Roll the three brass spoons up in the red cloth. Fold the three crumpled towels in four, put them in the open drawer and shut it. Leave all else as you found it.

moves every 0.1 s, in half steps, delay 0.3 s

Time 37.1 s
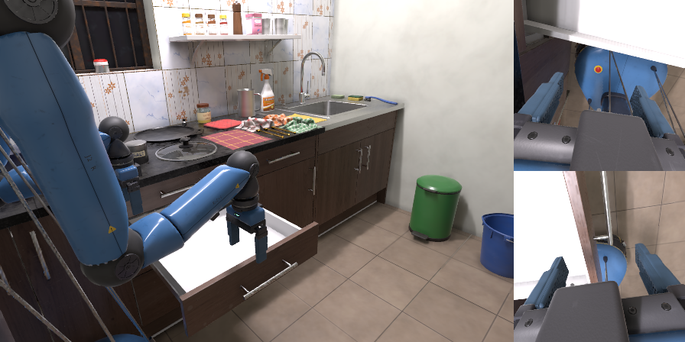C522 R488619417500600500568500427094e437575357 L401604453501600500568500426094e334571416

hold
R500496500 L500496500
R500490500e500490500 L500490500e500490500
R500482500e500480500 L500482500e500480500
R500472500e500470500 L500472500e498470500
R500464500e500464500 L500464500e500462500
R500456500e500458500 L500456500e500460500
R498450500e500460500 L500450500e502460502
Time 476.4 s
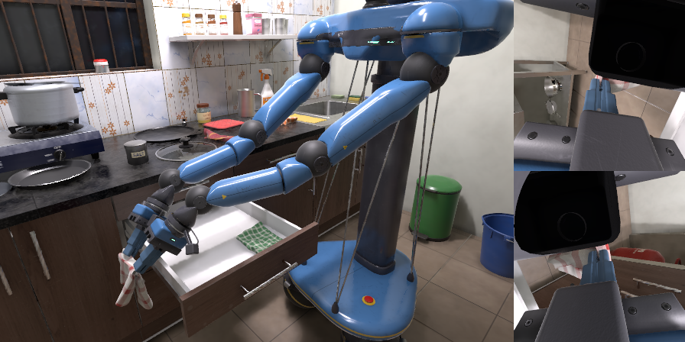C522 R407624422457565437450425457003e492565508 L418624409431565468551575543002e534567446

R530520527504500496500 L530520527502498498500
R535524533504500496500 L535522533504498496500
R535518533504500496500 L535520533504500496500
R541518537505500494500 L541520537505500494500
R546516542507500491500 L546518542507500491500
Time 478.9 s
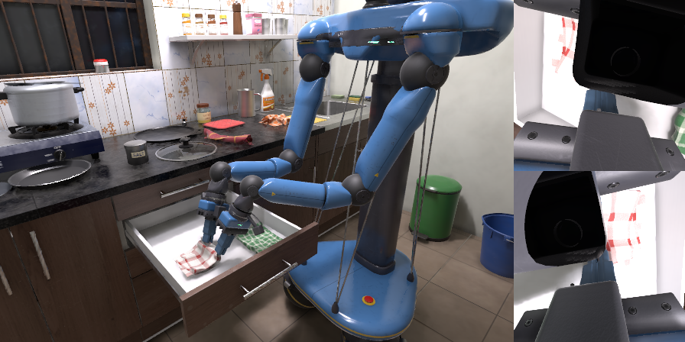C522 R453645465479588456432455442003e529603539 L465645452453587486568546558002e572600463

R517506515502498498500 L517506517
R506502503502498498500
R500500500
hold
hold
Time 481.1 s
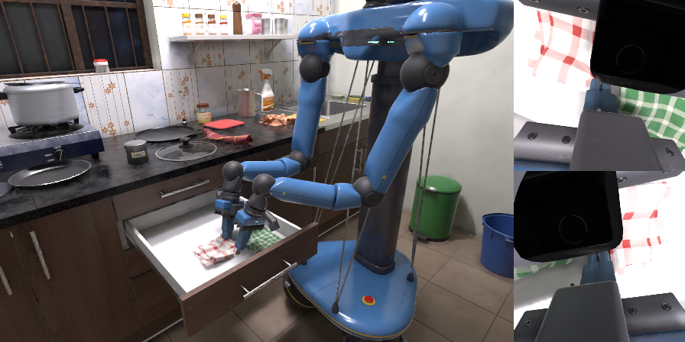C522 R466650477487592463429466439003e538605546 L478650464462592494572534561002e580603464

hold
R500498502500500500507 L500500498500500502510
R500498502500502500516 L500500498498500502517
hold
L502498502
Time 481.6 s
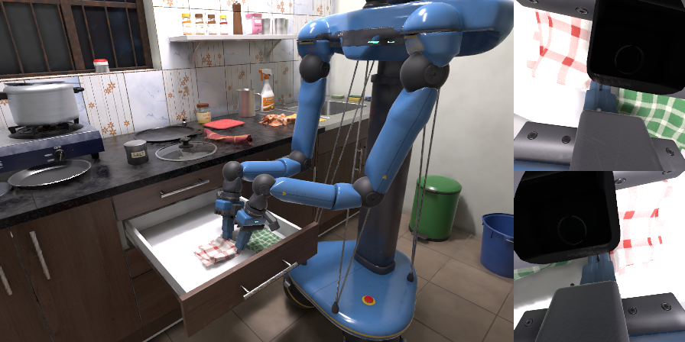C522 R466650477487592463429466439003e538605546 L478650464461592494572534561002e580603464

hold
hold
hold
R502496502 L500496500
R504490502 L502490502
R504484504 L504482504
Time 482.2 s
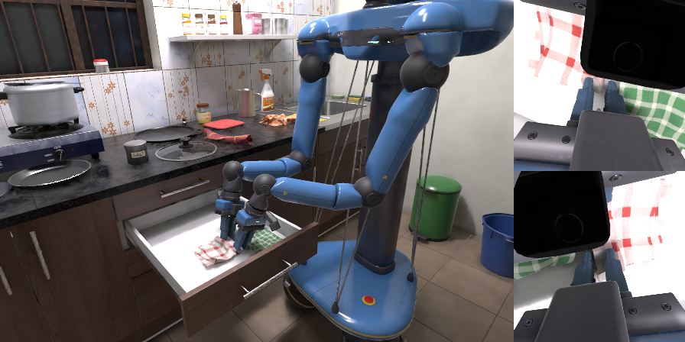C522 R466650477487592463428466440019e538606546 L478650464461592493571535561019e581603465

R504480504 L504480504
R504474504500500500505 L504476504502500500505
R506448501502500498500 L506450501502500498500
R508424499504500496500 L510424499504500496500
R510412497504498496500 L510412499504500496500
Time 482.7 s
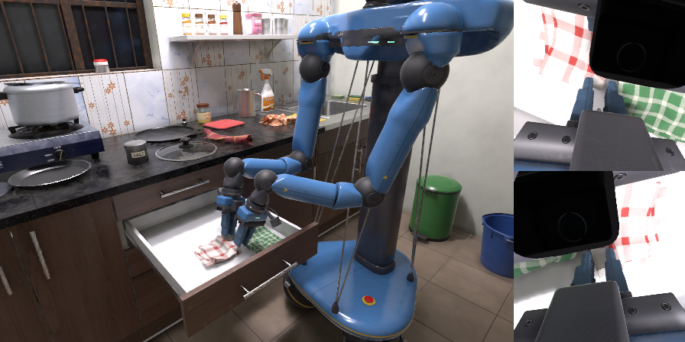C522 R468645478487592463428465440019e539606546 L479645464461592494571535561019e581603465

R510416497506498495500 L508416497503500494500
R506448497504500496500 L506448497
R502484500 L502482498
hold
hold
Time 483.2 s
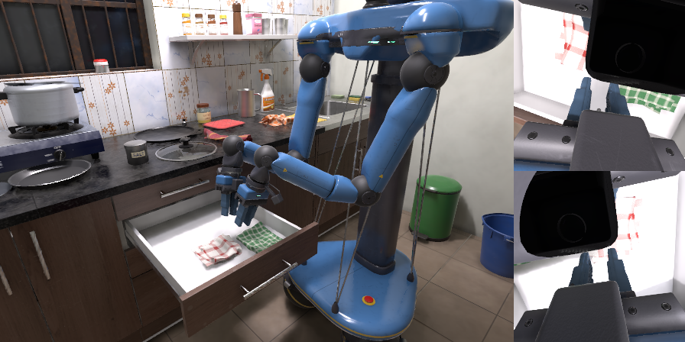C522 R470626478490594466427470438024e533604542 L481626464465593496573530562024e576601464

hold
R500494500 L500494500
R500484500e500486500 L500484500e500486500
R500474500e500472500 L500474500e502472500
R500466500e502462500 L500466502e502462500
R500458500e500460500 L500458502e500460500
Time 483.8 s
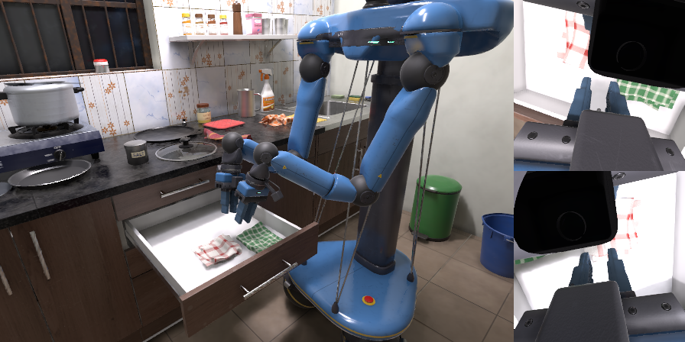C522 R470624478491594466427471438024e533603542 L481624464465594496573530562024e576600464

R500448500e498458498 L500448500e496458500
R500450500e498460498 L500450500e498458500
R500456500e498460498 L500456500e498460500
R500460500e500462500 L500462500e500462500
R500460500e500462500 L500462500e500462500
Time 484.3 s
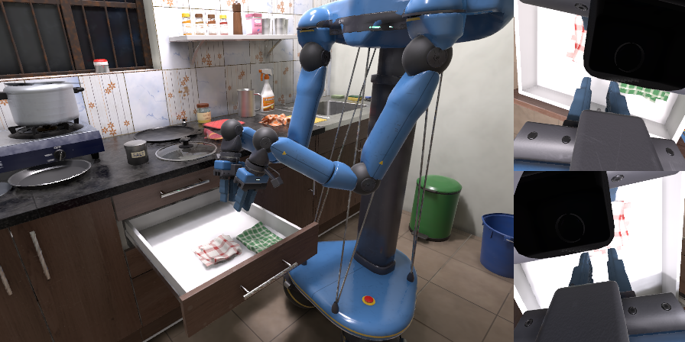C522 R470613478491594466427470438024e532594541 L481613464465593496573530562024e575591464

R500462500e502462502 L502462500e502462500
R500460500e502460500 L500460500e502460500
R502458500e500460500 L500458500e500460500
R502460500e500460500 L500460500e500460500
R500460500e500460500 L500460500e500460500
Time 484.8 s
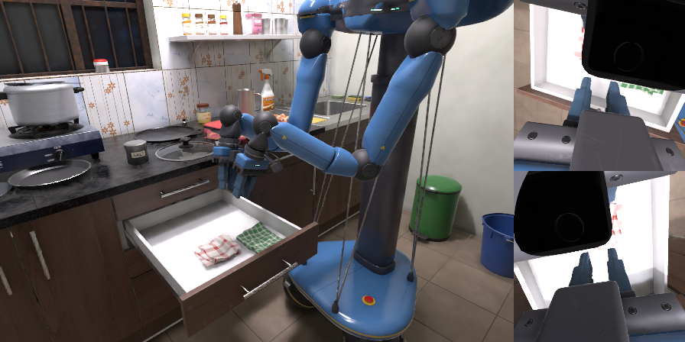C522 R470602478491594466427470438024e532583541 L481602464465594496573530562024e575580464

R500460500e500460500 L500460500e500460500
R500462500e502460502 L500462500e502460500
R500460500e500460500 L500460500e502460500
R500460500e500460500 L502460500e500460500
R500460500e500460500 L500458500e500460500
